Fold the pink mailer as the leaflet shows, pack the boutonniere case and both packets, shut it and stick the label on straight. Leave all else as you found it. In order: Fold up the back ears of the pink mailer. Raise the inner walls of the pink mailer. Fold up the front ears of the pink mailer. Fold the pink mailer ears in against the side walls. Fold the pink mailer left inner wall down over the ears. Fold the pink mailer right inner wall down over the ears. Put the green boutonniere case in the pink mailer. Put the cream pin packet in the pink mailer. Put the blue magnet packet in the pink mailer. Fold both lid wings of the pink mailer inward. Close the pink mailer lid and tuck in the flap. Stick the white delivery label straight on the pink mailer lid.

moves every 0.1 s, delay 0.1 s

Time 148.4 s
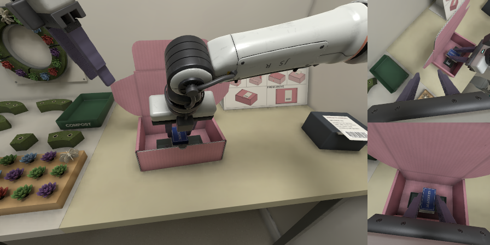C537 R499576334492587549599500517044e578504299 L455535339519594528582500442060e403504265 E490537

R500501499 L502500504
hold
hold
hold
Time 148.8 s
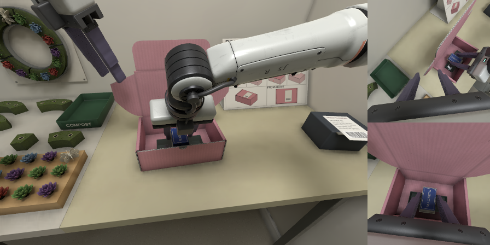C536 R499577334492586550599500517053e578504299 L458535343519594528582501443060e407504267 E490537

R500493500
R500480500
R500471500
R500469500
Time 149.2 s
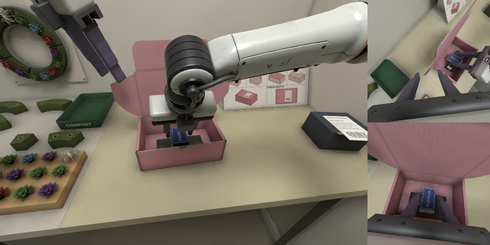C537 R499572334491586550599500517053e579503298 L458535343519594529582501443060e406504267 E490537

R504473502498506504507
R513480505495517510500
R519484507493524514500e519498493
R520485507492527516500e520498492
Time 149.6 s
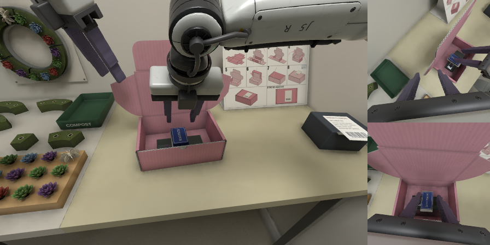C536 R501561335491588548600507505053e582500296 L458535343519594529582501443060e406504267 E490537

R520486507492527516500
R520486508493527515500
R520485508493527515500
R519485507493527515500
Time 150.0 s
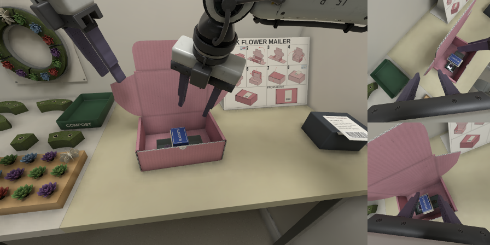C536 R509555337488590542591526469060e591500293 L458535343519594529582501443060e406504267 E490537

R520486507492527515500
R520486508492527514500
R520485508491527513500
R519485507490528512500e508497493
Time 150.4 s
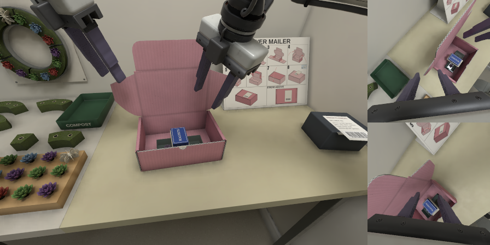C536 R518549341484592537563538432060e598502290 L458535343519594529582501443060e406504267 E490537

R519485507490528511500
R520485508491528511500
R520486508491528511500
R519486508490528512500
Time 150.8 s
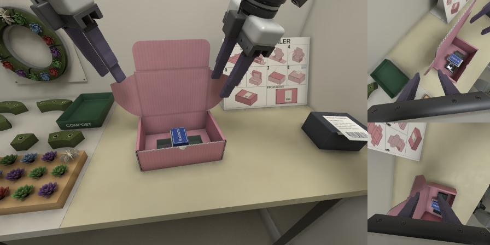C536 R526542344481593530522534408060e602501287 L458535343519594529582501443060e406504267 E490537

R517487510490528511500
R512490513490527511500
R505494517489527510500
R500498523489528509500e484495507
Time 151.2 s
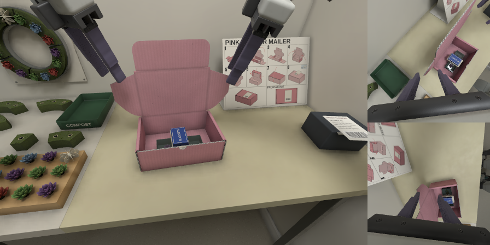C536 R534536349475594524471516406060e603501286 L458535343519594529582501443060e406504267 E490537

R497500519492522507500
R498499509497510503500
R500500502
R500500500500500500500
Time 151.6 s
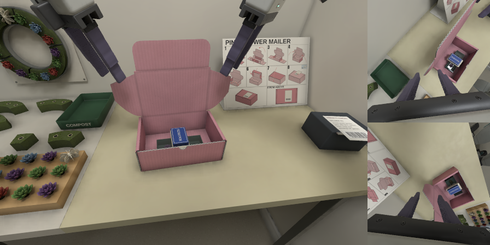C537 R534535356473594520443501418060e597500289 L458535343519594529582501443060e406504267 E490537

hold
hold
R496513503500500500495 L502513504500500500496
R493525506 L505525507
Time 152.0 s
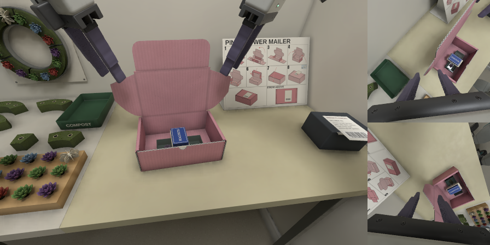C537 R534535356473594520442501418060e597500289 L458535343519594529582501443060e406504267 E490537

R492531507 L506531510
R492527505501501500500 L506527508500498500500
R495517498501507501500 L505516499500492499496e496501498
R499505491501515502496 L504505491501485499500
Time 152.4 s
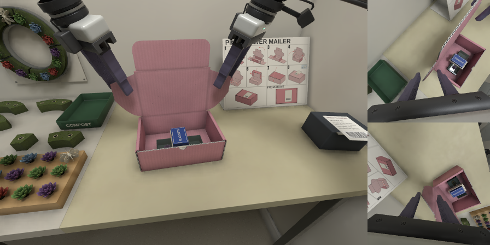C537 R531546358473594520442501418055e598504291 L459545346519594529582501443056e406509269 E490537

R499499486502520502500 L506499487503480499496
R496499485502522502496 L509499487503478499500
R492500486502523502500 L512499489502477498496
R491500487502525502496e496485492 L513500491502475499500
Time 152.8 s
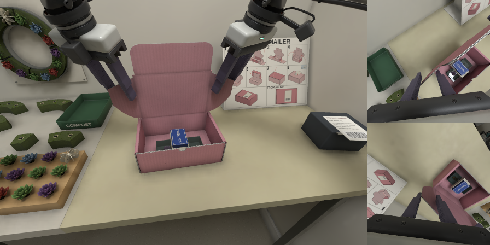C536 R530548354477593530422501437048e602502288 L462548342511593536595501468048e404505266 E490537

R488499488502525502500e489482494 L515500494502475499496
R485499490502524502496 L517500496503476499500
R485499494502522501500 L516500498503478500496
R487498497502519501496 L513500500502481500500
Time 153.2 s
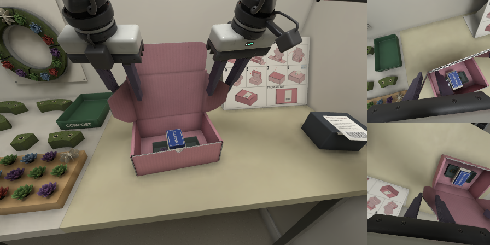C536 R526549349488591539405500470042e598496285 L468548339498591541600500505042e410500267 E490537

R492499498501511500500 L508500501501489500496
R497499499500503500496 L504500501500496500500
L501500500500499500496
R500499500500500500496
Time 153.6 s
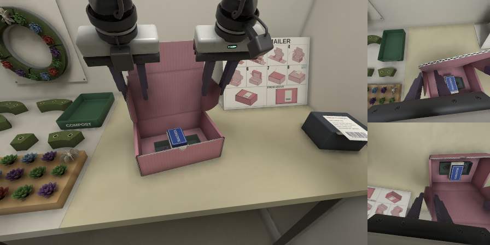C537 R522548348495591542401500488035e593492286 L471548339490590541597500523035e417497268 E490537

L500500500500501500496
R500500500500500500496
L501500500500500500496
R500500500500500500496
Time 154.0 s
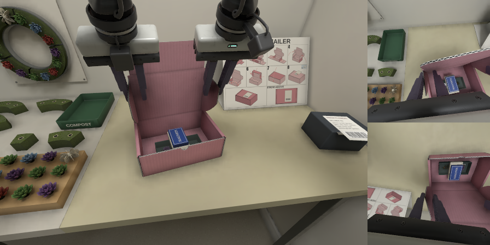C536 R522548348495591542401500488028e593492286 L471548339491591541597500522028e416497268 E490537

L501501500500500500496
R500500500500500500496
L500500500500500500496
R500500500500500500496
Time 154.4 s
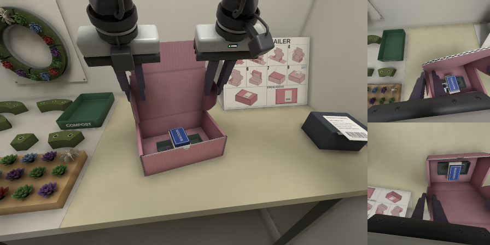C536 R522548348495591542401500488020e593492286 L472548339491590541597500522021e417497269 E490537

L500500501500500500496
R499500500500500500496
L501500500500500500496
R500500501500500500496
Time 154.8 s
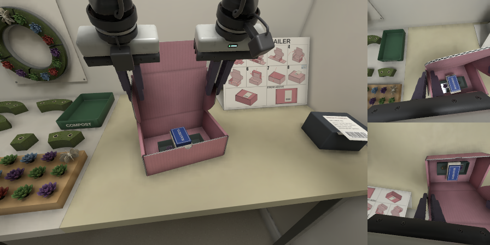C536 R522548348495591542401500488013e593492286 L471548339491591541597500522014e417497269 E490537

L500500500500500500497
R500500500500500500497 L500500500
L500500500500500500497
R501500500500501500497
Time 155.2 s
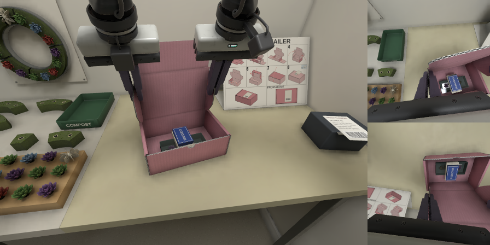C537 R522548348495591542401500487003e593492286 L472548339491591541598500522007e417497269 E490537

L499500500500499500500
R502501500 L499501499
R503504494501501500500 L500503494501499500500
R503507488502500500500 L501507488502499499505
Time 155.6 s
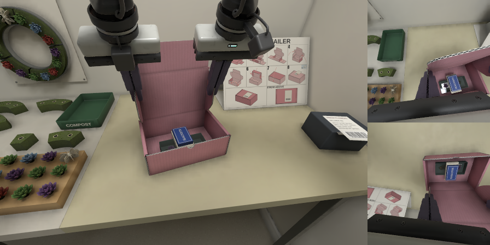C537 R522548347494590542401499487002e593492286 L472548339491590542598500522003e417497269 E490537

R504511483503500501505 L502512482503500499500
R505516482504501501500 L502518480504500499500
R504521482506501501500 L502523480506500499505
R504524483507501500500e511501492 L501527482508499499500
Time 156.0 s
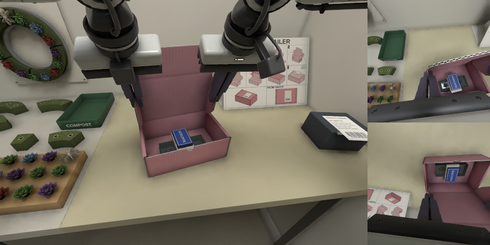C536 R523551342491586550401497487003e600493283 L473550333490586549598499522004e413496266 E490537

R504526485509501499500e507500494 L501529485509500500505e492500495
R502524489509500500505e505501497 L500528488509500499500
R502517494505500500505 L499520493506500498500
R501507498501501499500
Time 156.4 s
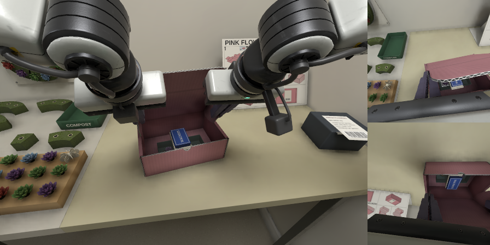C536 R524559335488577563401496486004e605494279 L474558326488577563598498522006e411495264 E490537

hold
hold
R500501501500500500500
hold
